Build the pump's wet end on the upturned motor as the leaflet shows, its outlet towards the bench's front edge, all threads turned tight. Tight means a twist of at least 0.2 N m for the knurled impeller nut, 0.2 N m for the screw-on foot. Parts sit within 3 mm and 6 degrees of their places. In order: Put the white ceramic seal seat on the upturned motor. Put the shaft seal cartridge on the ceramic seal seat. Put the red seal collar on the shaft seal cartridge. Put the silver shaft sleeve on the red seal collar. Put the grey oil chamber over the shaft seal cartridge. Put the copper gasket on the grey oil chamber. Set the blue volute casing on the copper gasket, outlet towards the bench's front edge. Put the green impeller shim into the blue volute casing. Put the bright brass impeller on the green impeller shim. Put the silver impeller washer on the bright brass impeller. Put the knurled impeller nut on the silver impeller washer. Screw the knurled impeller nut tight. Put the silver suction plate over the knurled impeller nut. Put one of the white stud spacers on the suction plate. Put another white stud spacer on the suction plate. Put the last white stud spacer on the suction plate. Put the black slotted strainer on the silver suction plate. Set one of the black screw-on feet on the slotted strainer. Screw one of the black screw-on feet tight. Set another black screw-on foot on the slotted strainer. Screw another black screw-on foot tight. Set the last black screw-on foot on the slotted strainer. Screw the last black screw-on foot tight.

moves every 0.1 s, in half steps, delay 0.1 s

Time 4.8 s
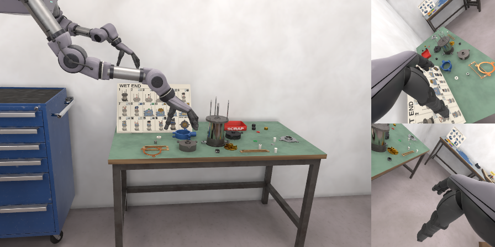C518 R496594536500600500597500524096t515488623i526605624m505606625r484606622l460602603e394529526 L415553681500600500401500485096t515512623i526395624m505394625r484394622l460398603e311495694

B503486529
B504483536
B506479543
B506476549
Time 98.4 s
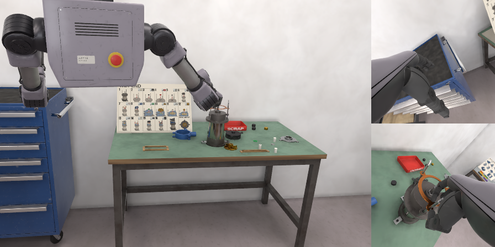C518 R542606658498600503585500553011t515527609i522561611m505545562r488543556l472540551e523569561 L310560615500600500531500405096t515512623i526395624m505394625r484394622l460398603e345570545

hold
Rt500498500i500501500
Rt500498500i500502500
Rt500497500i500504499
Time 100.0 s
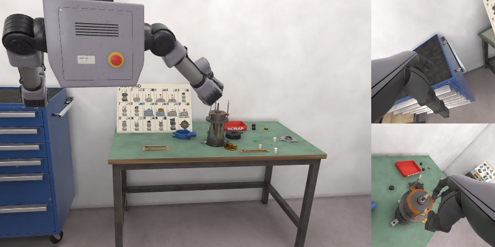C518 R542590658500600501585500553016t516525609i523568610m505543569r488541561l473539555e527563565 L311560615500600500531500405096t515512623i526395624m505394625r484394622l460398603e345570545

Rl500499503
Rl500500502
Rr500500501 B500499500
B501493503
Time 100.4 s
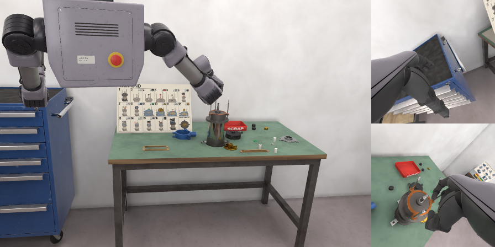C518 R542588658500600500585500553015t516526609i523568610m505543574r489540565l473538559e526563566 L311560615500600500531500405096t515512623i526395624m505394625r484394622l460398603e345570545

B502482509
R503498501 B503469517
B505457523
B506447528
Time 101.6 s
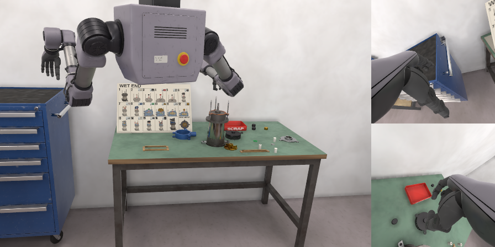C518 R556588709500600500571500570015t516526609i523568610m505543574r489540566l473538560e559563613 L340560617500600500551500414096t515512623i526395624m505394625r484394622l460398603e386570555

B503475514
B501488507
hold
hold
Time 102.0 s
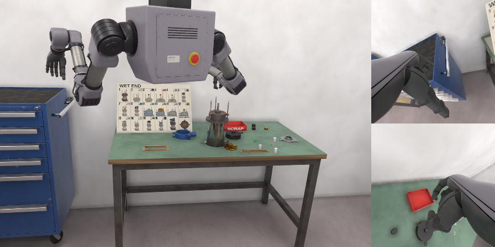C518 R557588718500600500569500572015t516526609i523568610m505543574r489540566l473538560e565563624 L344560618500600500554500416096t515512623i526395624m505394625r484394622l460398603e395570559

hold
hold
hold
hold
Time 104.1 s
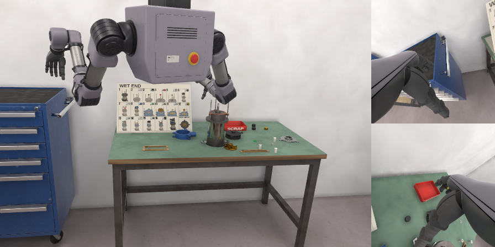C518 R541602709500600501574500568096t515475617i527618617m505617619r483617615l458613596e553574618 L343560618500600500554500416096t515512623i526395624m505394625r484394622l460398603e394570559

R424576462500514500500i500497502
R424572462500514500500
R422572461500512500500t500502500
R423572460498510501500i500499500
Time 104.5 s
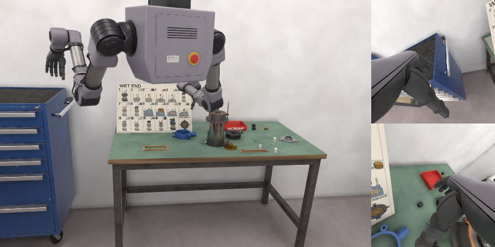C518 R526617701500600501580500560096t515476617i527614620m505614620r483615617l459610598e535584610 L343560618500600500554500416096t515512623i526395624m505394625r484394622l460398603e394570559

R422572458t499508503i500495502m500498501
R422570458500502500500t499502501i500501500m500500501
R425572459t500504501i500499500
R434568463500498500500t500498499i500502499m500501500
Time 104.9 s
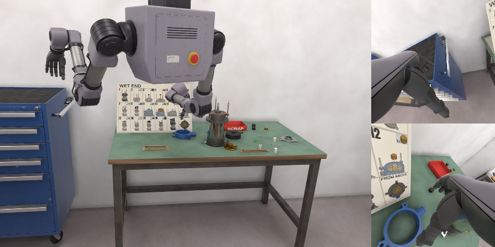C518 R510632692500600500582500557096t515481619i527612620m505614621r483615617l459610598e520588602 L343560618500600500554500416096t515512623i526395624m505394625r484394622l460398603e394570559

R450562470
R467546481
R487522493i500501500
hold
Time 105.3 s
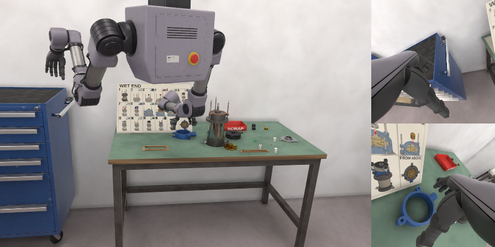C518 R501643687500600500581500558096t515480619i527613620m505614621r483615617l459610598e512589597 L343560618500600500554500416096t515512623i526395624m505394625r484394622l460398603e394570559

hold
hold
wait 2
R501500497
hold
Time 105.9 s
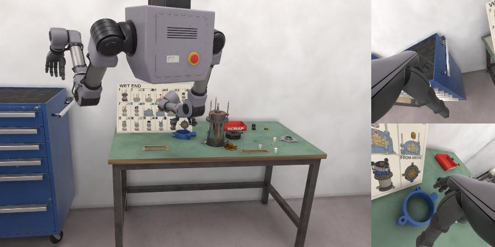C518 R501643687500600500581500558096t515480618i527614620m505614621r483615617l459610598e512589597 L343560618500600500554500416096t515512623i526395624m505394625r484394622l460398603e394570559

hold
hold
R501520518
R499542532500498500500
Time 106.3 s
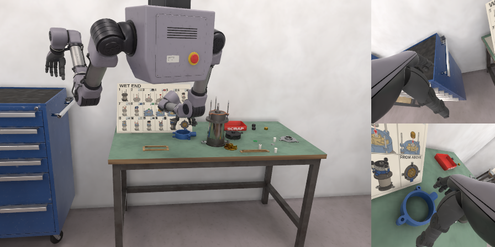C518 R501643687500600500581500558096t515480618i527614620m505614621r483615617l459610598e512590596 L343560618500600500554500416096t515512623i526395624m505394625r484394622l460398603e394570559

R499550532
R501546518
R501540506
R500530500
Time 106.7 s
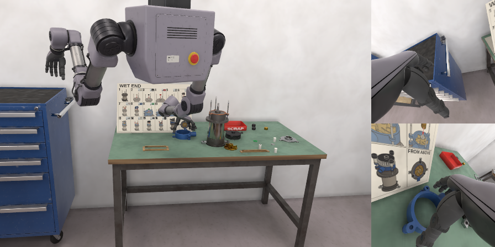C518 R501653692500600500581500559096t515480618i527614620m505614621r483615617l459610598e510587602 L343560618500600500554500416096t515512623i526395624m505394625r484394622l460398603e394570559

R500516500
Rr500498501
Rr500496502
Rr501495502
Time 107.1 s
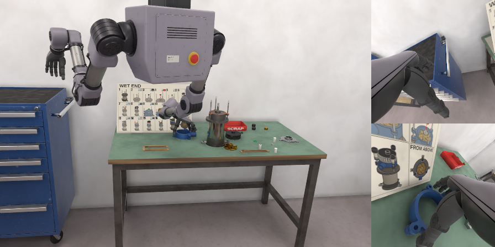C518 R501655693501600501581499559096t515480618i527614620m505614621r483618616l459610598e509586604 L343560618500600500554500416096t515512623i526395624m505394625r484394622l460398603e394570559

Ri500498501m500499501l500499500
Rt500504503i499495503m500496503r501493504l501496503
Ri499494503m500495503l501495503
Rt500505503i499494503m500494503r501493504l501496503
R499508494t500499499i499495503m500494502r501491504l501495503
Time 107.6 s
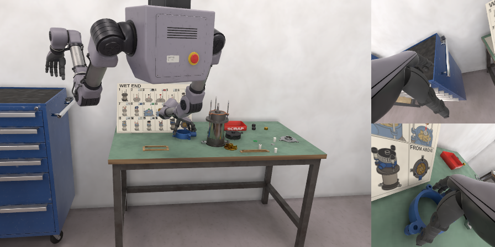C518 R501655693501600501581498559096t515483621i526608623m505610624r483617617l460605601e509586604 L343560618500600500554500416096t515512623i526395624m505394625r484394622l460398603e394570559

Rt500497497m500494501r501490504l501496503
Rt500500499i500496501m500495500
Rt500504503i500495501m500495500
Rt500503502i500498500m500495500r501491504l500498501
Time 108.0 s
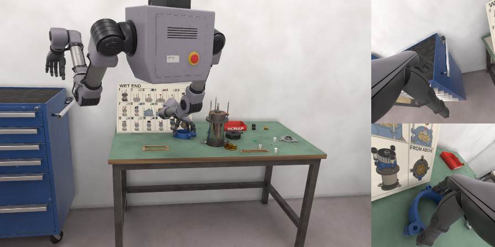C518 R501655693502600501581498559096t515482620i526602626m505603625r483616617l461601604e509586604 L343560618500600500554500416096t515512623i526395624m505394625r484394622l460398603e394570559

Rt500504502i500502499m500494500r501491504
Rt500503501m500495500
Rt500494497i500501500m500498500r501489504l500498501
Rt500504502i500494502m500495501r501485504l501496502
Rt500516505i499488502m500492500r502482503l501496502
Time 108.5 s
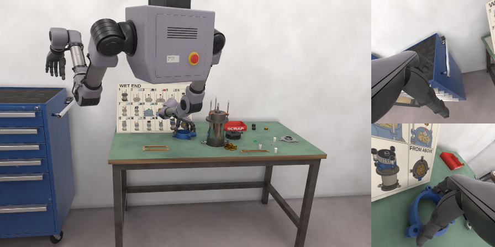C518 R501655693502600501581498559096t515481620i525600626m505600625r483615618l461599605e509586604 L344560618500600500554500416096t515512623i526395624m505394625r484394622l460398603e394570559

Rt500519506i499488502m500492500r502482503
Rt500521505i499487501m500484499r502482503l500498501
Rt500528503i499484499m500484499r502480504l501496502
Rr502477504l501493503
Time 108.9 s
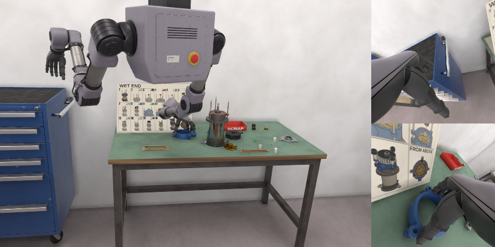C518 R501655694502600501581497559096t515483621i525594627m505597625r483610618l462595607e509586604 L344560618500600500554500416096t515512623i526395624m505394625r484394622l460398603e394570559

Rt500528504r502477504l501493502
Rt499524502i499484500m500482499r502476504
R500504491t498522502i499482501m500481499
R500494491
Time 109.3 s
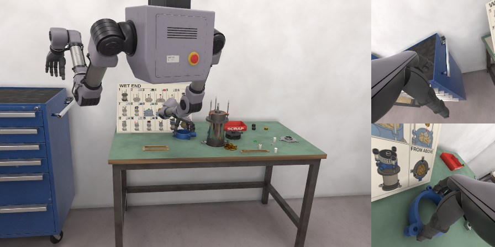C518 R501655693503600501580497559095t516488623i525596625m505599625r484609618l464584610e508586604 L343560618500600500554500416096t515512623i526395624m505394625r484394622l460398603e394570559

R499480494499498507500
R498468496500492504500t497522502i499481501m500479499r501485502
R499458498500482504500t497522502i499480501r500493501
R503458501501470502500i499479501m500478498r499503500
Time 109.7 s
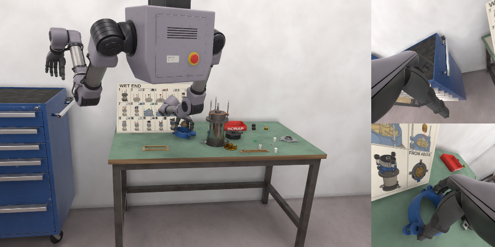C518 R501650692500600500578500562094t515489623i525596625m505599625r485593621l464584611e510587602 L343560618500600500554500416096t515512623i526395624m505394625r484394622l460398603e394570559

R504460500500462500500
R505466497500460500500
R504468498500460500500
R505470497500460500500t501521502i499479500r499501500
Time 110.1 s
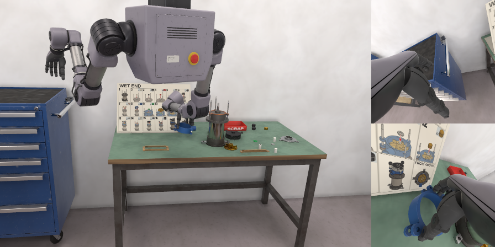C518 R501642692500600500559500581094t513489622i525596625m505599625r485596621l464584611e517590596 L343560618500600500554500416096t515512623i526395624m505394625r484394622l460398603e394570559

R505472497500460500500i499479501r499501500
R505474497500460500500i499479501r498501500
R505474497500460500500i499479501r498501500
R504474498500460500500i499479501r498501500
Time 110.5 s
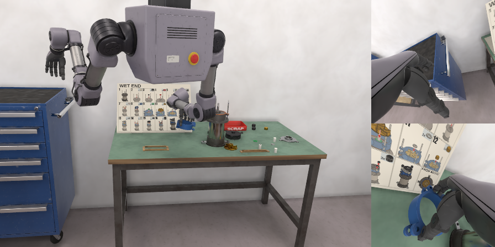C518 R502637691500600500533500594094t514489623i525596625m505599625r485597621l464584611e525592592 L343560618500600500554500416096t515512623i526395624m505394625r484394622l460398603e394570559

R504472495500460500500i499479501r498501500
R504474495498460501500i499479501r498501500
R504474495498460501500i499479501r498500500
R505474497500460500500i499479501r498500500
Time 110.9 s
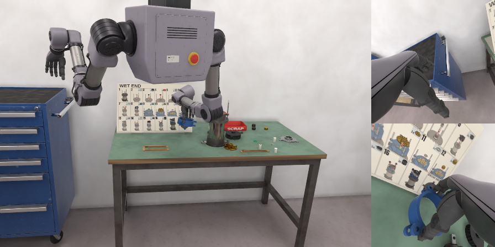C518 R503632690500600500505500600094t514489623i525596625m505599625r485598621l464584611e533592591 L343560618500600500554500416096t515512623i526395624m505394625r484394622l460398603e394570559

R503474496501460502500i499479501r498500500
R503474494501460502500t501520503i499479501r498500500
R504472495500460500500i499479501r497500500
R504472495500462500500i499479501r497500500
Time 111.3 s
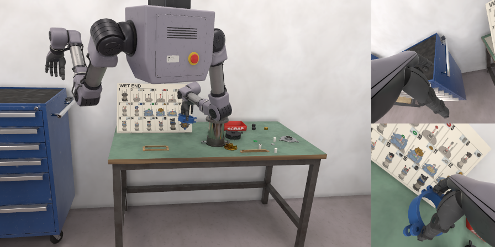C518 R504627689500600500476500597094t515488622i525595626m505598625r485598621l464584610e544589592 L343560618500600500554500416096t515512623i526395624m505394625r484394622l460398603e394570559

R503472496498462501500t500521503i500480501m500480499r497500500
R503472494498460501500i500481501r497500500
R503472494500460500500i500481501r497500500
R503472494500460500500i500481501r497500500
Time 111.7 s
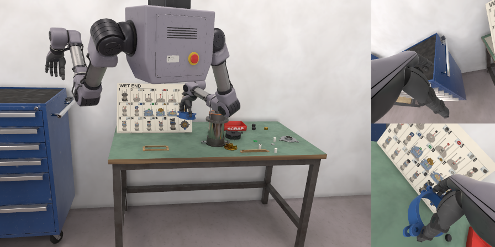C518 R504621688500600500449500586094t515487622i525594626m505598626r485599621l464584610e554585596 L343560618500600500554500416096t515512623i526395624m505394625r484394622l460398603e394570559

R503472494500460500500i500481501r497500500
R503472494498460501500t499520503i500482501m501482499r500493502
R503470494498460501500i500482501
R503468494500462500500i500482501
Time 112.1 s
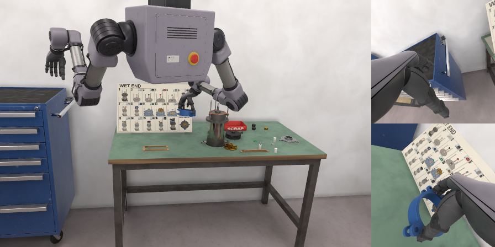C518 R505616686500600500426500568094t515487622i525595626m505598626r485597621l464584610e564578601 L343560618500600500554500416096t515512623i526395624m505394625r484394622l460398603e394570559

R504468491500462500500i500481501r500498500
R504468491498460501500i500481501m501481499
R504468491498460501500i500481501
R502468492500460500500i500481501r500498500
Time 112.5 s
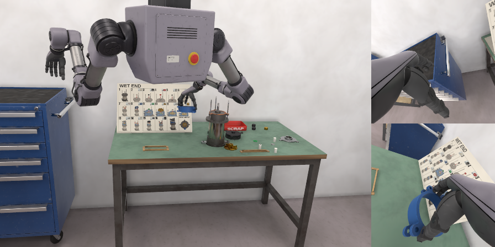C518 R505610684500600500410500544094t515487622i525595626m505598626r485595622l464585610e572570607 L343560618500600500554500416096t515512623i526395624m505394625r484394622l460398603e394570559

R504468491500460500500i500481501
R506468490498460501500i500481500r500497500
R506468490498460501500i500481500
R505468488500460500500t498519502i500481500
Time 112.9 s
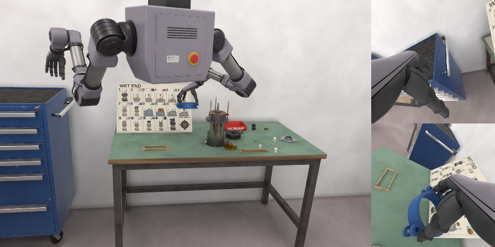C518 R506604682500600500401500517094t515487622i525594626m505597626r485594621l464585610e575563613 L343560618500600500554500416096t515512623i526395624m505394625r484394622l460398603e394570559

R505468488500460500500i500482501
R507466487500460500500i500481501r500497500
R508466486500460500500i500481501
R510466485500462500500i500481500
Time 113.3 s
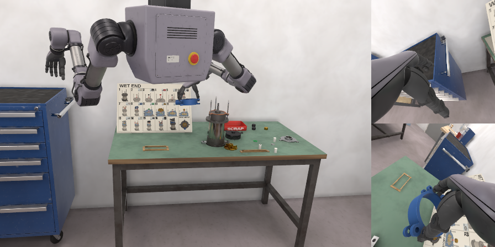C518 R507597679500600500401500488094t514487622i525595626m505598626r485594621l464585610e576559618 L343560618500600500554500416096t515512623i526395624m505394625r484394622l460398603e394570559

R511468483497462499500i500480500
R513468482497460499500i500480500
R513468482500460500500i500481501
R516468480500460500500i500481501
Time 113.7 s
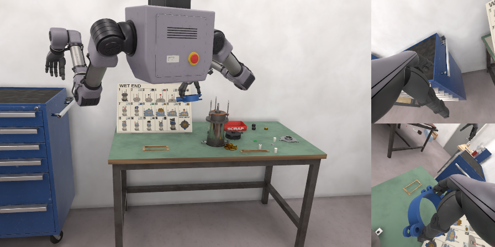C518 R510591675500600500408500460094t514487622i525594626m505598626r485593621l464585610e575556621 L343560618500600500554500416096t515512623i526395624m505394625r484394622l460398603e394570559

R520470478499460498500t500518503i500481501
R521472475499460498500i500480500
R515478482500472500500i500481500
R507490492500488500500i500481501r499498501
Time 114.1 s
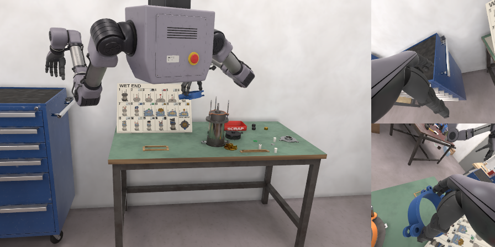C518 R513585670500600500423500436094t514486622i525594626m505597626r485593621l464585610e575553624 L343560618500600500554500416096t515512623i526395624m505394625r484394622l460398603e394570559

Ri500482501r499498501
R500500500i500482501r499498500
Ri500481501r499499500
R511492492499488498500i500481500r499499500
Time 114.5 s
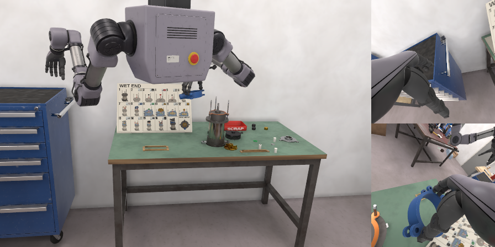C518 R514584670500600500425500434094t514486622i525594626m505597626r485593621l464586610e575552624 L343560618500600500554500416096t515512623i526395624m505394625r484394622l460398603e394570559

R523484479500474500500i500482500r499498500
R536480469500464500500i500481500r499498500
R544482464500460500500i500482501r499498500
R546488463498462501500i500482501r499498501
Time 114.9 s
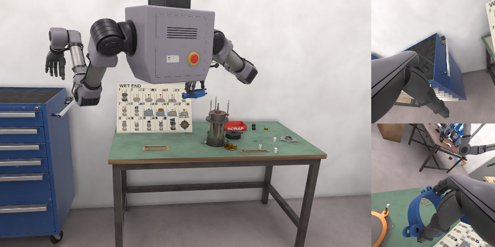C518 R521581664500600500442501419094t514486622i525594626m505597626r485592621l464586610e581546624 L343560618500600500554500416096t515512623i526395624m505394625r484394622l460398603e394570559

R544496467497470499500i500482501r499498501
R530498479499482498500i500482500r499498500
R513498491i500481500r499500500
R502498499i500482500r499500500
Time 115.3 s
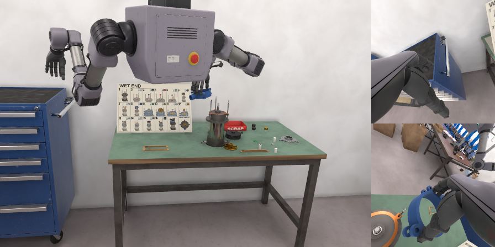C518 R527581659501600500454500411094t514486622i525594626m505597626r485592621l464586610e586539623 L343560618500600500554500416096t515512623i526395624m505394625r484394622l460398603e394570559

Ri500482501r499499500
Ri500482501r499499500
Ri500482501r499499500
Ri500482501r499499500
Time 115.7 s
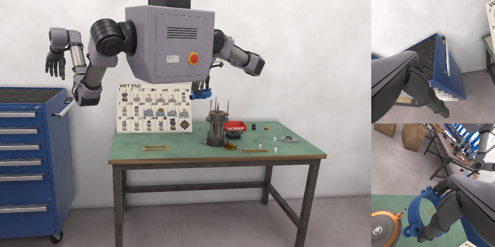C518 R527581659501600500454500411094t514486622i525594626m505597626r485593621l464586610e586538623 L343560618500600500554500416096t515512623i526395624m505394625r484394622l460398603e394570559

Ri500482500r499499500 B497498504
Ri500481500r499498500 B492494509
Ri500482500r499498501 B486488516
Ri500482501r498498501 B481483522
Ri500482501r498499500 B476479528
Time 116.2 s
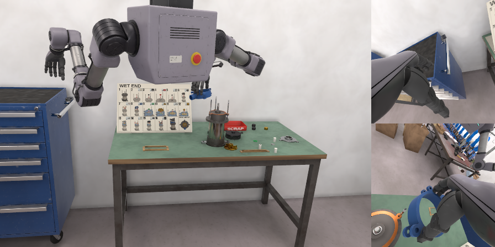C518 R527581659501600500457500410094t514486622i525594626m505597626r485592621l464586610e589538625 L345560612500600500556500417096t515512623i526395624m505394625r484394622l460398603e400570553

Ri500482501r498500500 B471475534
Ri500482500r498500500 B467471539
Ri500482500r498499500 B463467544
Ri500482500r498499500 B459463549
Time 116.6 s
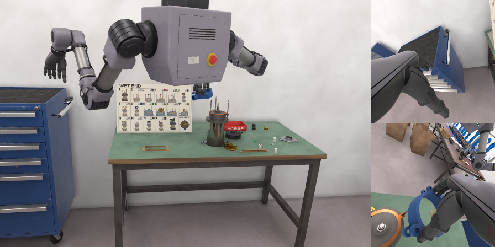C518 R530581659501600500465500406094t514486622i525594626m505597626r485593621l464586610e593538629 L352560596500600500563500423096t515512623i526395624m505394625r484394622l460398603e410570543

Ri500482501r498499500 B455459553
Ri500482501r498499500 B452456557
Ri500482501r498498500 B450454560
Ri500482501r498498501 B448451564
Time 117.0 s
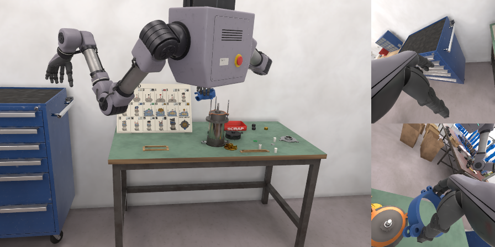C518 R534581659501600500479500402094t514486622i525594626m505597626r485593621l464586610e601538639 L368560570500600500574500433096t515512623i526395624m505394625r484394622l460398603e433570527

Ri500482500r498498501 B447450565
R499498503499500503500i500482500r498498500 B444447568
R503498501i500482500r498500500 B445448567
Ri500482501r498500500 B443446569
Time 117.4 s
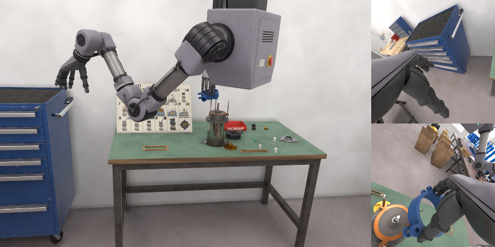C518 R539581660501600500497500400094t515486622i525594626m505597626r485592622l464586610e608538652 L392560542500600500585500447096t515512623i526395624m505394625r484394622l460398603e464570511

Ri500482501r498499500 B444447568
Ri500482501r498499500 B445448568
Ri500482501r498499500 B446450566
Ri500482501r498499500 B447450565
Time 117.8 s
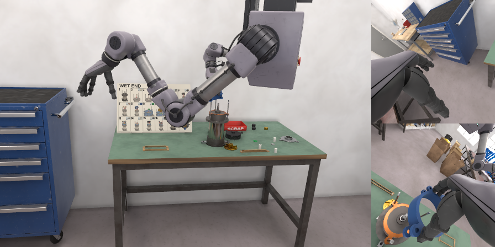C518 R545581662500600500519500402094t514486622i525594626m505597626r485593621l464586610e614537672 L427560515500600500595500467096t515512623i526395624m505394625r484394622l460398603e508570500

R501498502i500482500m501482498r498499500 B449452562
Ri500481500r498498501 B452455558
Ri500482500r498498501 B454458555
Ri500482501r497499500 B457462551
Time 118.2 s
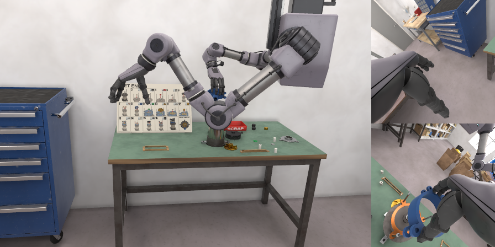C518 R548581664500600500535500406094t514486622i525594626m505597626r485593621l464586610e616538683 L455560501500600500598500483096t515512623i526395624m505394625r484394622l460398603e533570498

Ri500482501r497500500 B460464548
Ri500482501r497500500 B465468542
Ri500482501r497499500 B469472537
Ri500482501r497499500 B473476532
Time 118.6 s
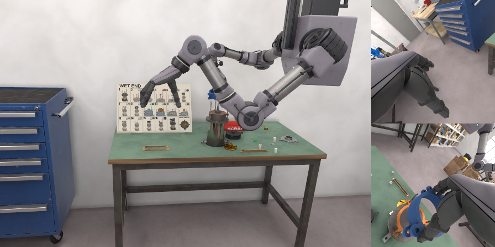C518 R551581667500600500547500412094t514486622i525594626m505597626r485593621l464586610e615538695 L481560492500600500600500496096t515512623i526395624m505394625r484394622l460398603e559570500

Ri500482500r497499500 B478481526
Ri500482500r497498500 B483486520
Ri500482500r497498501 B488490514
Ri500482501r497498501 B494495507
